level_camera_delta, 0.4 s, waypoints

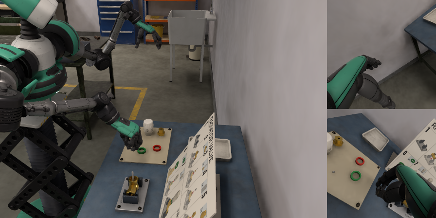R -125 642 879, 0 100 1, 100 0 -6, 3, tips 15 38 125, 24 57 126, 6 56 126, -10 41 59, -22 41 53. L -83 428 1469, 0 100 0, -99 0 11, 96, tips 15 12 123, 21 -106 124, 4 -106 125, -13 -107 122, -28 -104 102. Base. Camera 726, 0 48 88, 100 0 0

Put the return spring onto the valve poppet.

R517454361500510501497t501507498i499496499m500496498r500500501l500500500 L500500500500500500500 B500500500
